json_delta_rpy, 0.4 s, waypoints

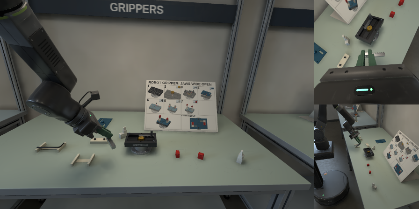R 470 -95 114, 48 -50 -72, -79 -60 -11, 9. Base. Camera -1 -278 396, 95 0 -32, 1 -100 4

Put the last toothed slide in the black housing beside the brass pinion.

{"arm": {"position": {"x": 24.5, "y": -33.1, "z": 41.1}, "rotation": {"roll": -2.1, "pitch": -0.7, "yaw": 21.4}, "grip": 0.00}, "base": {"forward": -0.1, "left": 0.2, "turn_left": 0.0}}
